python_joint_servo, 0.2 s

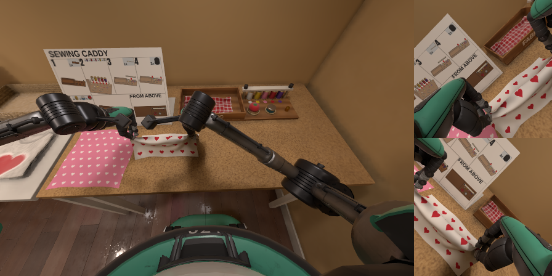R joints 42 13 -55 118 10 -101 50, 424 42 903, 0 -1 -100, 98 19 0, 0, tips 15 31 124, 22 45 124, 6 44 124, -11 43 56, -22 42 51. L joints 56 82 -63 134 48 -58 53, 429 243 902, 0 0 -100, -99 15 0, 0, tips 16 -27 123, 22 -41 122, 5 -40 121, -10 -43 56, -22 -42 51. Torso joints 253. Base. Camera 126 -3 1294, 57 -2 -82, -4 -100 0
right.servo_j([0.725, 0.229, -0.968, 2.061, 0.171, -1.761, 0.872])
right.gripper.move(0.000)
right.move_thumb(0.015, 0.031, 0.124)
right.move_index(0.022, 0.045, 0.124)
right.move_middle(0.006, 0.044, 0.124)
right.move_ring(-0.011, 0.043, 0.056)
right.move_little(-0.022, 0.042, 0.051)
left.servo_j([0.973, 1.437, -1.099, 2.339, 0.836, -1.019, 0.916])
left.gripper.move(0.000)
left.move_thumb(0.016, -0.027, 0.123)
left.move_index(0.022, -0.041, 0.122)
left.move_middle(0.005, -0.040, 0.121)
left.move_ring(-0.010, -0.043, 0.056)
left.move_little(-0.022, -0.042, 0.051)
torso.move(0.253)
base.move(0.000, 0.000, 0.000)

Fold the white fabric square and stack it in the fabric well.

right.servo_j([0.767, 0.235, -0.929, 2.069, 0.225, -1.789, 0.846])
right.move_thumb(0.017, 0.052, 0.117)
right.move_index(0.020, 0.037, 0.120)
right.move_middle(0.005, 0.037, 0.119)
right.move_little(-0.021, 0.042, 0.051)
left.servo_j([1.018, 1.398, -1.064, 2.333, 0.894, -1.090, 0.893])
left.move_thumb(0.017, -0.043, 0.119)
left.move_index(0.020, -0.037, 0.120)
left.move_middle(0.005, -0.037, 0.120)
left.move_ring(-0.011, -0.043, 0.056)
